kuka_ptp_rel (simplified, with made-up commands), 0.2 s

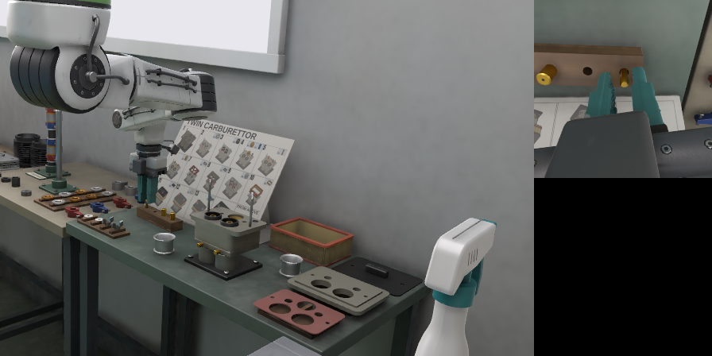R joints -10 83 -106 74 88 -73 -104, 809 405 856, 0 0 -100, -18 98 0, 21. Torso joints 435. Base. Camera -104 -782 1306, 75 62 -24, 65 -75 8

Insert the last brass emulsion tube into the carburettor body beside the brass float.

PTP_REL {A1 -0.09, A2 -0.20, A3 -0.05, A4 -0.29, A5 -0.09, A6 0.10, A7 -0.14}
